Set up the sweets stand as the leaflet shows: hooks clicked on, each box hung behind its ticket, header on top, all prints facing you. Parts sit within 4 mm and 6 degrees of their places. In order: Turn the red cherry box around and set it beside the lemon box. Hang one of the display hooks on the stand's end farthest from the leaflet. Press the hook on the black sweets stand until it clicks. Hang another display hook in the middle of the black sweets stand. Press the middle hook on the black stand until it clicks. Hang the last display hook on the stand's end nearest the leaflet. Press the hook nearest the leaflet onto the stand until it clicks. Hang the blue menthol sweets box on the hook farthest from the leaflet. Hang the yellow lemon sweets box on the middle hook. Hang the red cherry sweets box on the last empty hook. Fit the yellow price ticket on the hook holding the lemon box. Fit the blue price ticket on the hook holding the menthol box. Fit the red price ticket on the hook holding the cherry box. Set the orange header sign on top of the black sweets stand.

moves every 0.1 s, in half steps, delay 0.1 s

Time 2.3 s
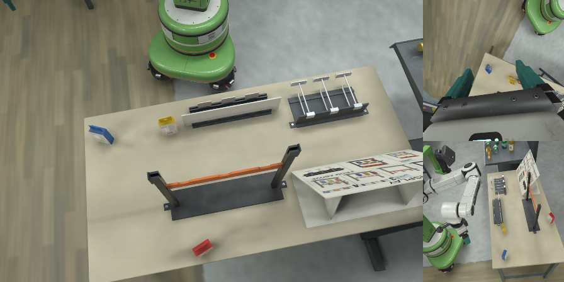C568 R372653417492600503571504570094e458609413

hold
B501500501
B504501503
B508501506
B512502510
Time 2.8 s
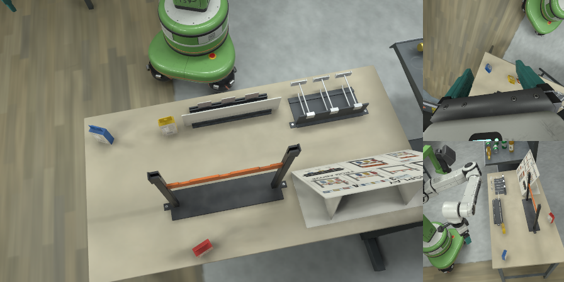C568 R373653416492600502570504571094e459609412

B516503513
B520503516
B523504519
R500500500 B526505521
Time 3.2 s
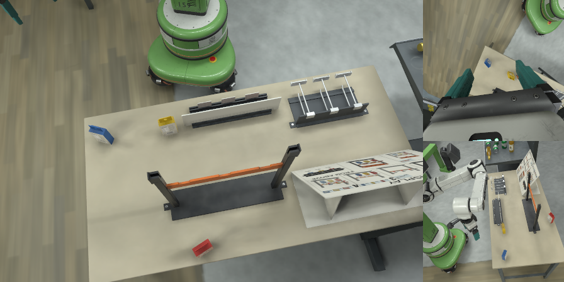C568 R380653404492600502567504574094e465609405

B529505523
B532505525
B534506527
B536507529
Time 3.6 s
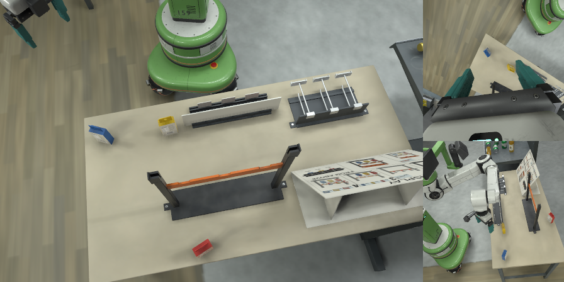C568 R393653386491600501561504579094e477609394

B537507530
B537506530
B537506530
B538507530
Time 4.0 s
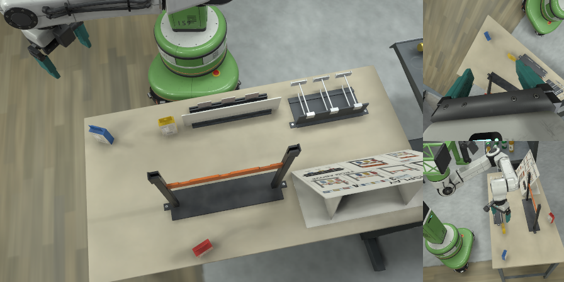C568 R411653364491600501554504584094e493609380

B537507530
B536506529
B534506527
B532506526
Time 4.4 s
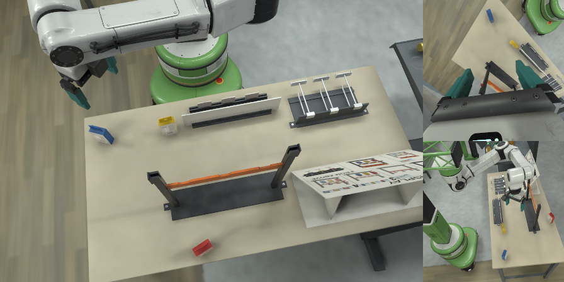C568 R430653345491600500546504589094e511609368

B530505524
B527505522
B525504520
B521503517
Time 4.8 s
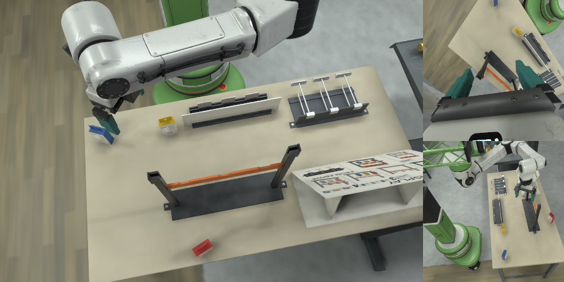C568 R447653331491600499539504592094e526609360

B517503514
B514503510
B510502507
B505500505
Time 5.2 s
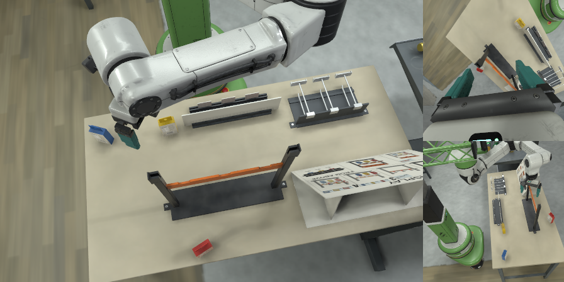C568 R456653323491600499536504593094e536609355

hold
hold
hold
hold
R515516481500516497488
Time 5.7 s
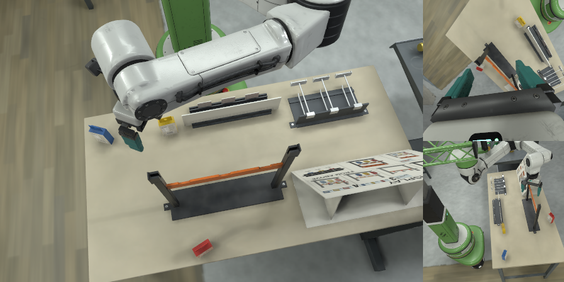C568 R457653323491600499535504594094e537609355

R530534460499534494500
R543548444499548494500
R548554434498556493500
R550560428498554493500e498530493
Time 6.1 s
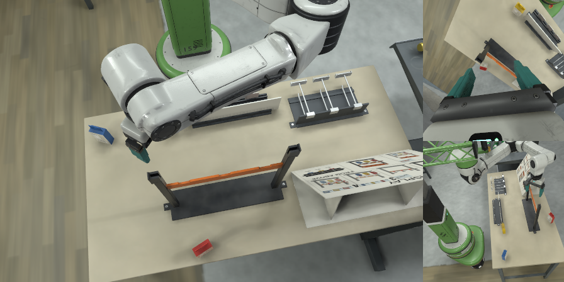C568 R463659315494600500555503583083e538615354

R546562424498548493500
R538562424498536493500
R531562420498526496500
R525564418500514497500
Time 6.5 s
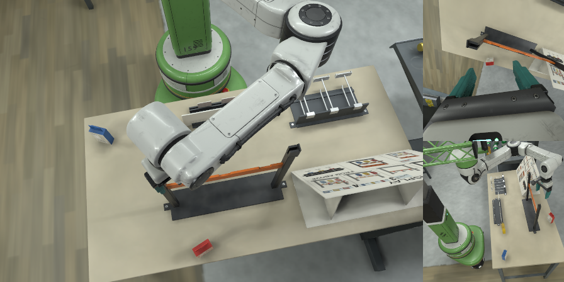C568 R472673299499600501581501559082e536622352

R520566417498504499500e465530470
R515566418e460526470
R514570423
R513580434
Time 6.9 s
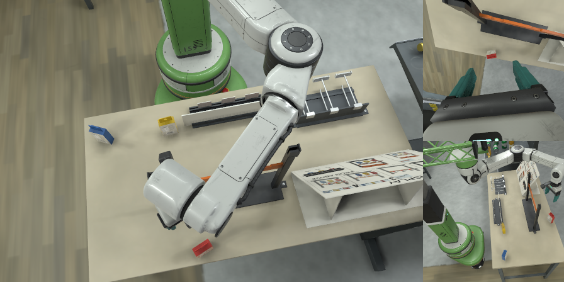C568 R477687281500600501584500554082e528629346

R509588449
R504598468e469550488
R501604483498500499500e474548495
R500606493e477550497
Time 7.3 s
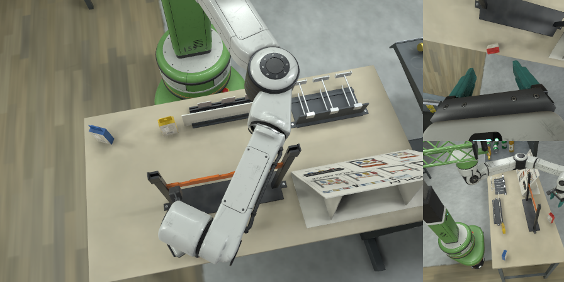C568 R479706270500600501584500554082e520640341

R498608499
R498602499
R500596500
R500574500
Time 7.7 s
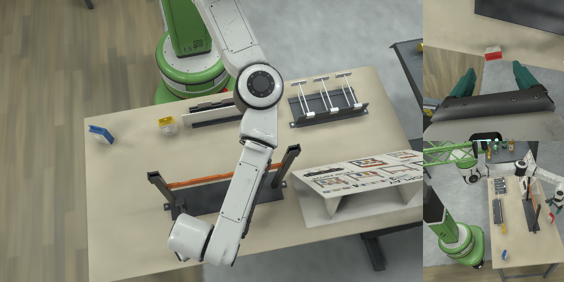C568 R479729269500600501584500553082e514651341

R500548500
R497526500
R499516502
hold
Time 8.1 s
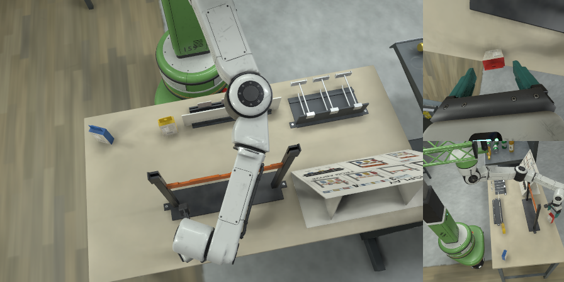C568 R479742269500600500584500554082e510658342

hold
hold
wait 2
R503498500
hold
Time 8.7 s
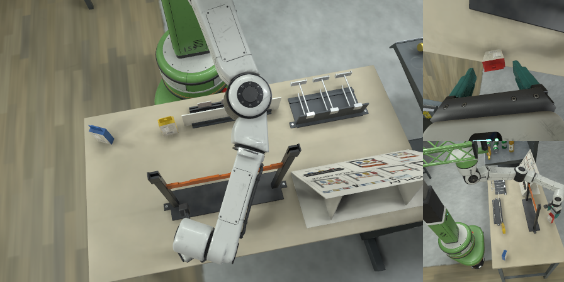C568 R479742269500600500584500554082e510659342

hold
hold
R500524500500500500488
R500548500
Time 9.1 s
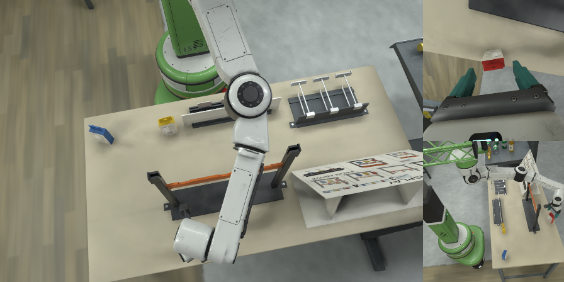C568 R479743269500600500584500554082e510659342

R499558502
R500552500
R500550500
R500542500
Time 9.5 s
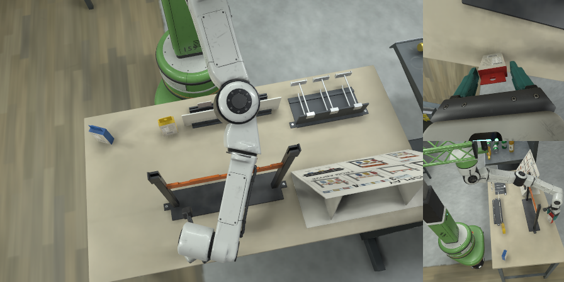C568 R480755269500600500584500554070e504665342

R499526502
hold
hold
R500498500500500500460
R500498500500500500460
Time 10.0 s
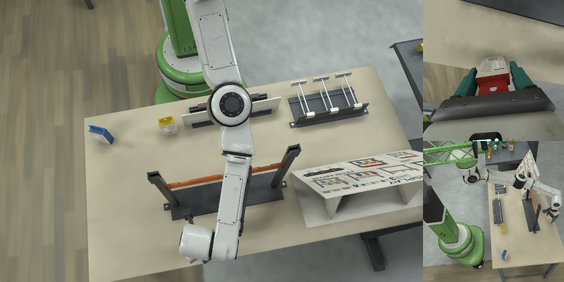C568 R480760269500600500584500554070e500668342

R500500500500500500460
hold
R499500502500500500460
R499498502500500500460
R502498501500500500490
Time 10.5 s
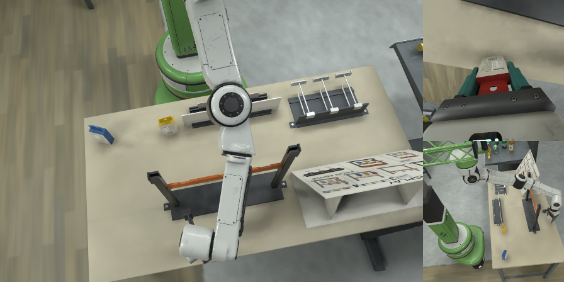C568 R479760269500600500584500554059e500668342

R500498500500500500490
R500498500500500500490
hold
hold
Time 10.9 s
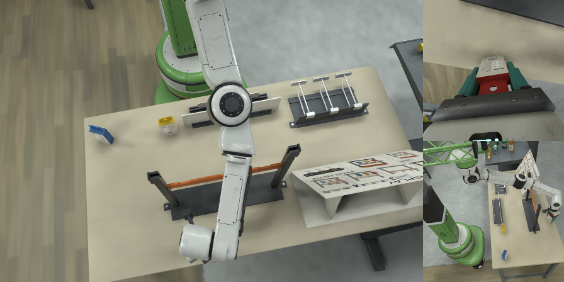C568 R480759269500600500584500554058e500668342

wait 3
R500470503e527480501
R501440506e550464501
R504412505e559452502
R502398507e558448504
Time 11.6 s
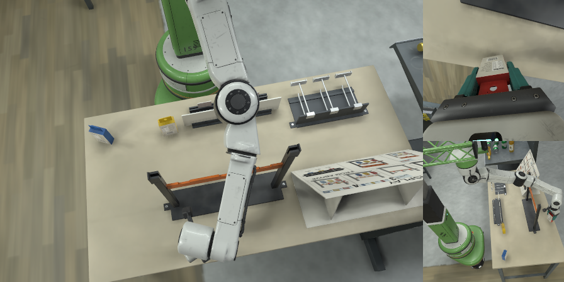C568 R480753270500600500584500554058e506664342

R503390510e554446506
R503390510e545442504
R502390507e538440504
R504390508e532442502
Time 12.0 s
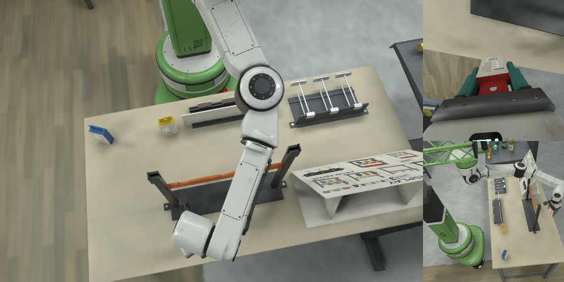C568 R480731271500600500584500554058e517652343

R503390510e528446503
R503390510500500500500e525442504
R501392516500506500500e524442505
R499398524500516500500e524444508
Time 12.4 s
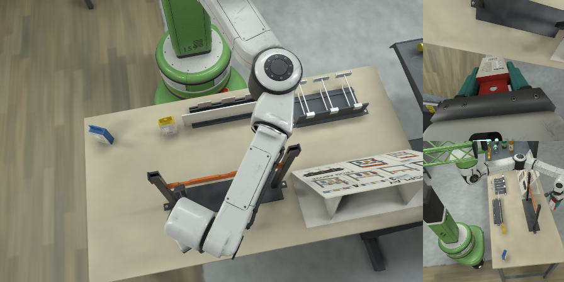C568 R481707273500600500584500554058e524640343

R496414542502536501500e534454521
R494436561502558501500e539464525
R490464576500572500500
R490488583501580498500
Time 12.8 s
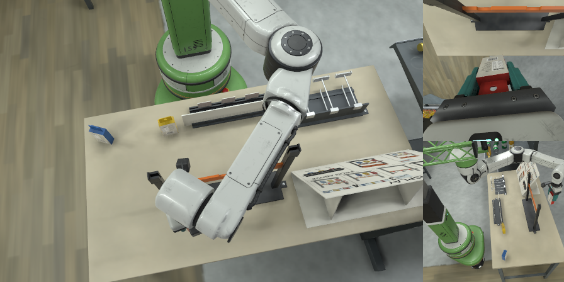C568 R480688282500600499596501530058e531629347

R488496584501584498500
R488500584502586501500e537502534
R488500584502586501500e534496531
R487502583503584500500
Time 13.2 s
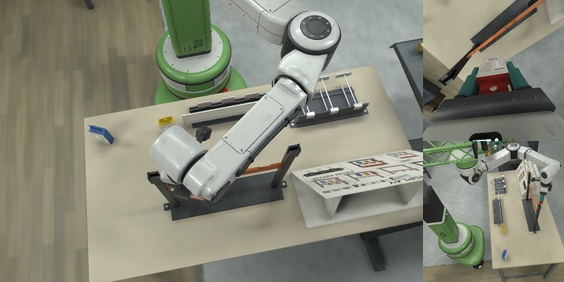C568 R478687300500600499595500469058e540629355

R486502585501584498500
R484502583500584500500e525500527
R476512580502584501500
R466526574502584501500
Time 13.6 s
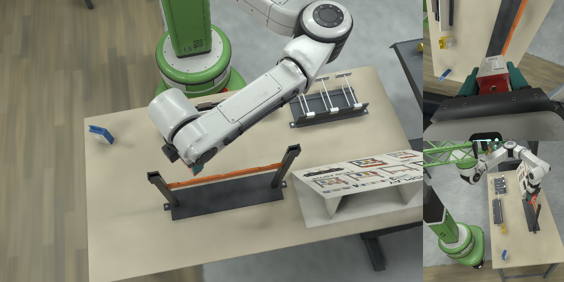C568 R475687318500600499558499418058e546629361

R451544568502580501500e487524487
R439556559500574500500e473524472
R433564552500570500500
R432568546500566500500
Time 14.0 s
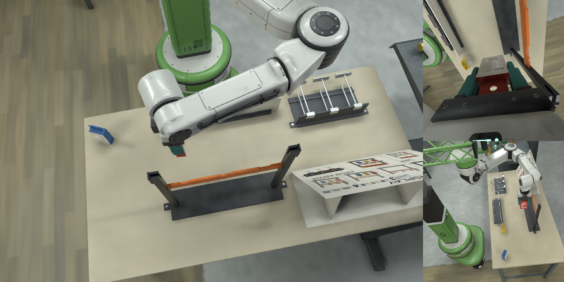C568 R465696333500600500501500400058e544633359

R430568545500564500500
R430568545500564500500
R433568545500564500500
R432568546500564500500e430532459
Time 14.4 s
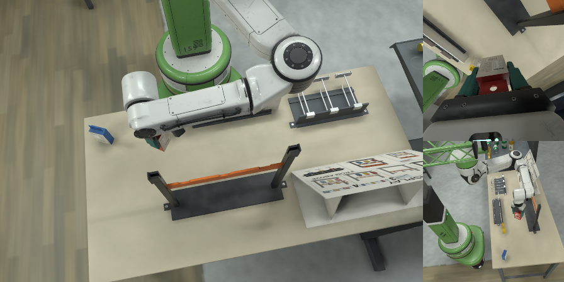C568 R450711343500600500453500412058e532643350

R432568546500564500500e422530460
R430568545500566500500
R432568543500566500500
R433568545499564502500
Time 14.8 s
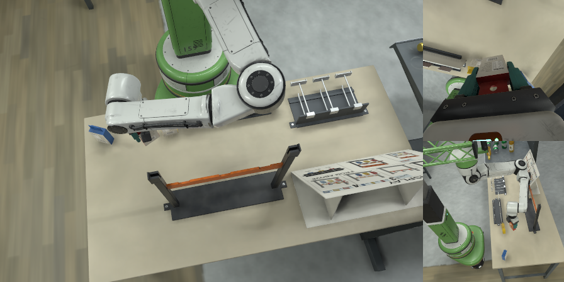C568 R435727353500600500417500445058e515650341

R434572543500560503500
R441576538500554500500
R458582528500540500500
R474582518500524500500
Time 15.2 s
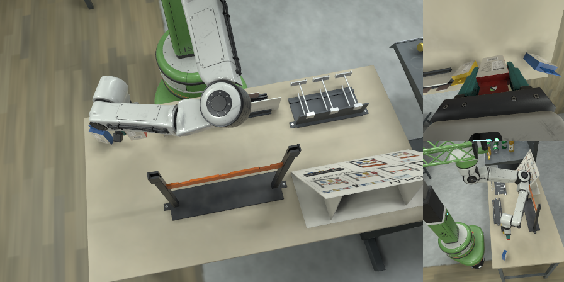C568 R422743362500600500401500487058e496659337

R488566509499512502500
R496544502e490518507
R500524500
R500514500502498501520
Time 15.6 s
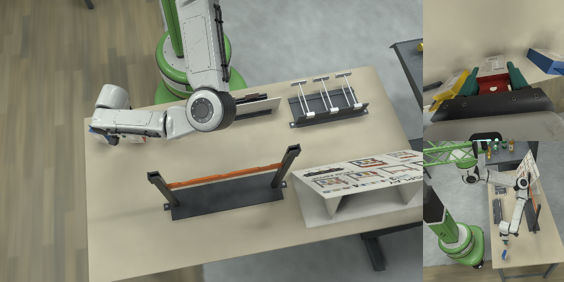C568 R418758365500600499400500500058e490666339

hold
hold
hold
hold
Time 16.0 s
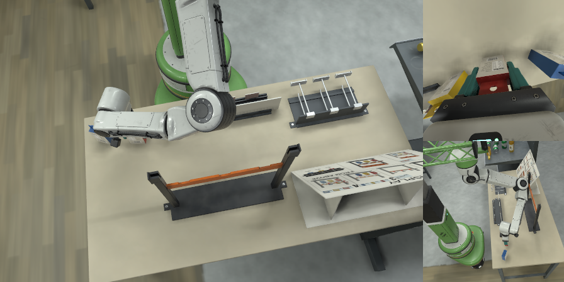C568 R418760365499600500400499499058e490667340

hold
hold
hold
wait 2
R500470500
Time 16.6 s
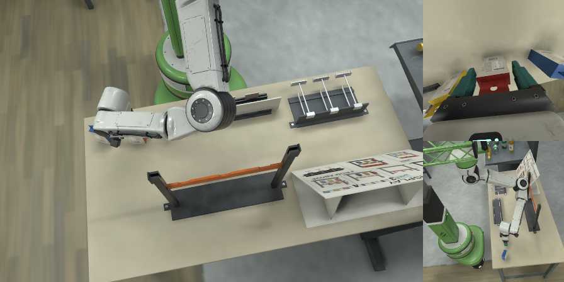C568 R418759365499600500400499499078e490667340

R500438500
R502414501
R502406501500500497500
R500416500
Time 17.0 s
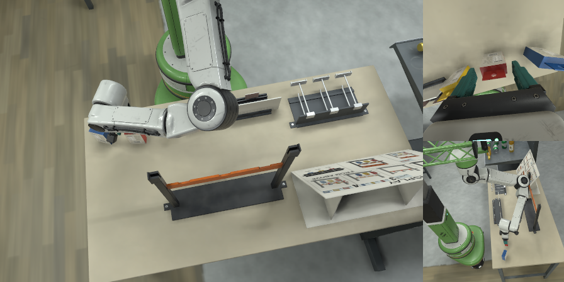C568 R418748365499600500400499499078e492661337

R499438502
R500466503
hold
R500500500
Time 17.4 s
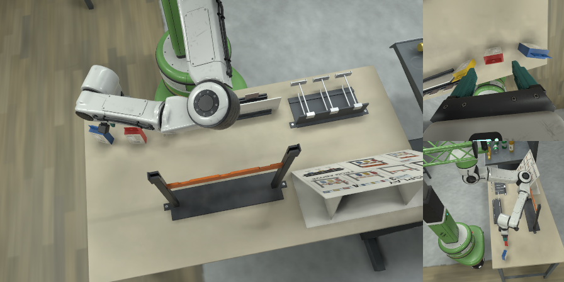C568 R418734365500600500400500499078e492654335

hold
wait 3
R498500499
hold
hold
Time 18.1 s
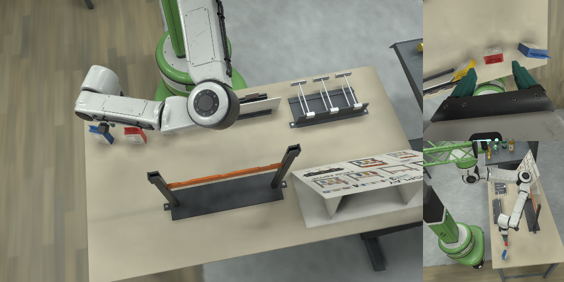C568 R418734365501600500400501499078e492654335

hold
B499501500
B495505500
B488511500
B482516500
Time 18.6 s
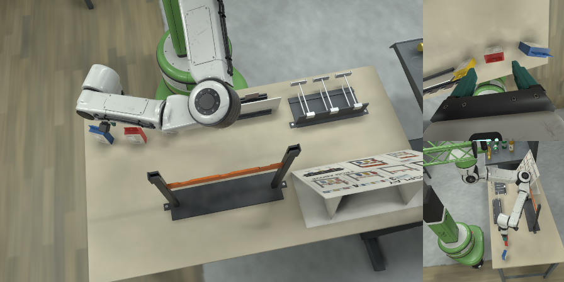C568 R419734366501600500400501499078e493654336

R500500503 B477521500
B473526501
B468529501
B464532500
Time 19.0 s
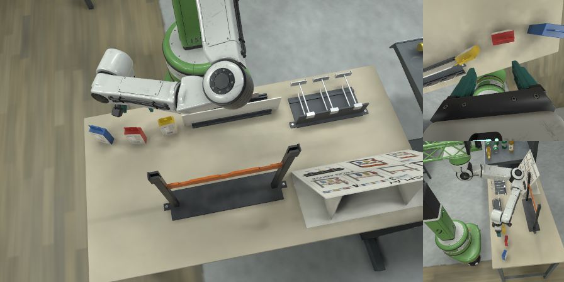C568 R428734380501600500400501499078e500654348

B462535500
B461536500
B461536500
B461536500
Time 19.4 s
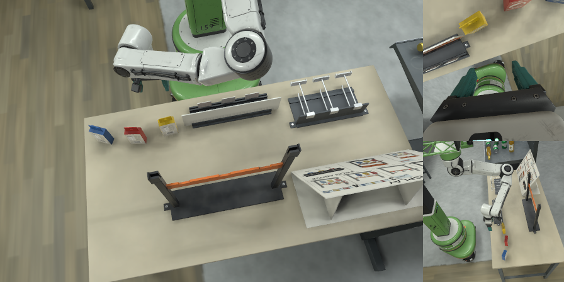C568 R440734399500600500400500499078e512654367

B463535501
B465532501
B468528500
B473524500
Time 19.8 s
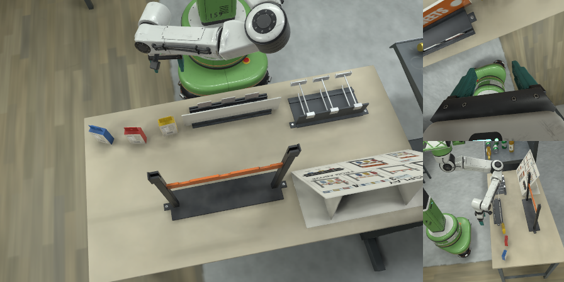C568 R451734418500600500400500498078e524654386

B479520500
B484515500
B489510500
hold
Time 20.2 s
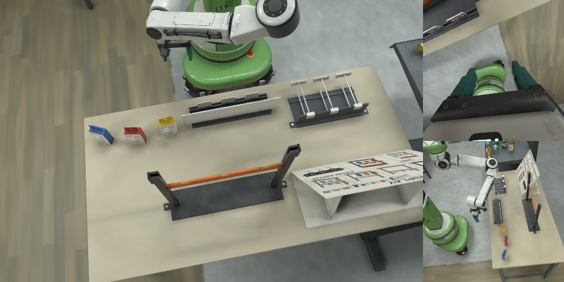C568 R457734428500600500400500498078e531654398

hold
hold
hold
hold
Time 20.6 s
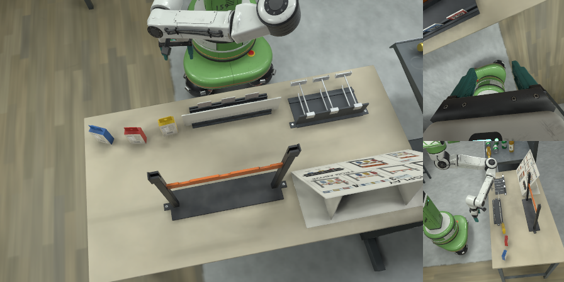C568 R458734429500600500400500498078e532654399

hold
R513502487506498512460
R526502469512498524460
R541500450510496536460
R547496438503494542500
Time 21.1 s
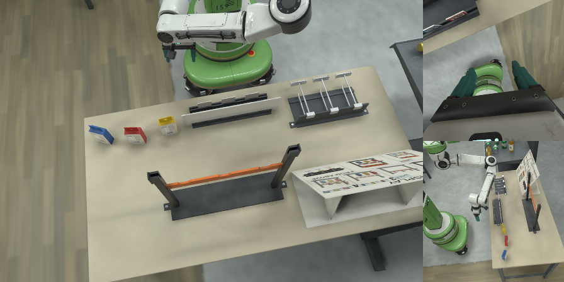C568 R461735426492600504400492497078e542655402

R559494429493492542500
R569492427484490538460
R576492430477488530467
R583494435471488521500
